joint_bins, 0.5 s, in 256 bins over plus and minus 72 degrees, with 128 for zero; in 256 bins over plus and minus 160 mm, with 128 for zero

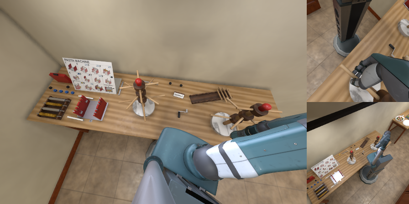R joints 42 29 132 18 -149, 313 -268 1010, 18 -58 -80, -23 76 -60, 10, tips 15 34 125, 24 59 126, 7 58 126. Torso joints 807. Base. Camera -6 200 1737, 38 19 -90, 45 -89 0

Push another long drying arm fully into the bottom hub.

128 128 128 128 128 0 130 139 124 128 123 126 127 124 126 128 128 128 128
